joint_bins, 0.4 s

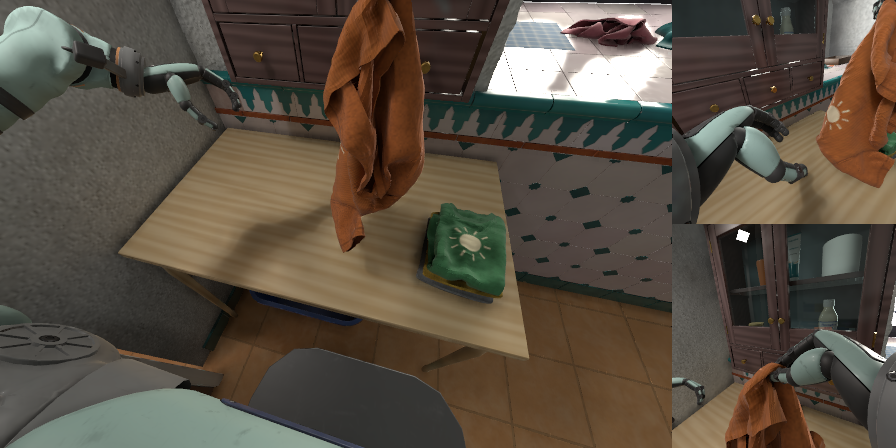R joints 139 61 -103 112 66 -26 137, 488 36 1303, 12 82 -56, 96 5 28, 0, tips 14 34 106, 18 44 106, 4 40 106. L joints 27 96 -10 101 155 -61 18, 466 307 1143, -9 -66 -75, -95 28 -13, 46, tips 13 -10 104, 18 -69 105, 4 -68 105. Torso joints 252. Base. Head 15 48. Camera 128 3 1368, 55 18 -81, 26 -97 -4

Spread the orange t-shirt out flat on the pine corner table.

127 137 127 133 126 132 125 0 128 128 128 128 128 128 128 128 128 137 129 122 135 120 133 137 146 128 128 128 128 128 128 128 128 128 128 128 130 128 128 128
